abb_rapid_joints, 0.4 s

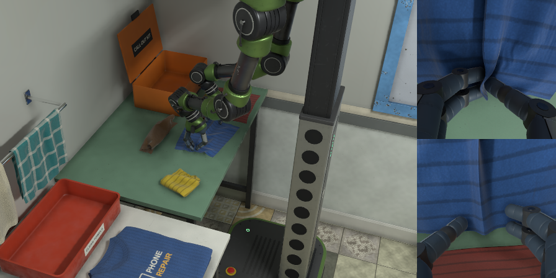R joints -1 -1 76 2 -115 3, 365 -211 18, 1 0 -100, 100 -2 1, 44, tips 0 -31 146, 12 30 146, -12 30 147. L joints -32 10 62 19 -106 30, 371 1 15, 3 0 -100, -100 2 -3, 0, tips 0 6 143, 12 -10 145, -12 -8 145. Torso joints 799. Base. Camera -278 1647 1401, 27 -75 -60, -94 -34 1
T_ROB_R: MoveAbsJ [-1.3,-0.7,75.8,2.0,-114.5,2.9], vmax, fine, tool0;
T_ROB_R: g_MoveTo 43.9;
T_ROB_R: Set_thumb [0.0,-31.1,145.8];
T_ROB_R: Set_index [11.5,29.7,146.3];
T_ROB_R: Set_middle [-11.5,30.2,146.9];
T_ROB_L: MoveAbsJ [-32.0,10.3,62.2,19.1,-106.0,30.4], vmax, fine, tool0;
T_ROB_L: g_MoveTo 0.0;
T_ROB_L: Set_thumb [0.0,6.2,142.9];
T_ROB_L: Set_index [11.5,-9.6,144.8];
T_ROB_L: Set_middle [-11.5,-8.2,144.8];
Set_torso [799.2];
Set_base [0.0,0.0,0.0];

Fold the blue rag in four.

T_ROB_R: MoveAbsJ [-1.3,-1.1,75.2,1.9,-112.7,2.8], vmax, fine, tool0;
T_ROB_R: g_MoveTo 47.2;
T_ROB_R: Set_thumb [0.0,-34.4,146.5];
T_ROB_R: Set_index [11.5,30.4,146.6];
T_ROB_R: Set_middle [-11.5,30.1,147.1];
T_ROB_L: MoveAbsJ [-32.0,10.6,61.1,19.1,-105.5,30.2], vmax, fine, tool0;
T_ROB_L: Set_thumb [0.0,-13.0,131.8];
T_ROB_L: Set_index [11.5,6.8,137.8];
T_ROB_L: Set_middle [-11.5,8.8,136.9];
Set_torso [798.0];
Set_base [0.1,0.0,0.0];
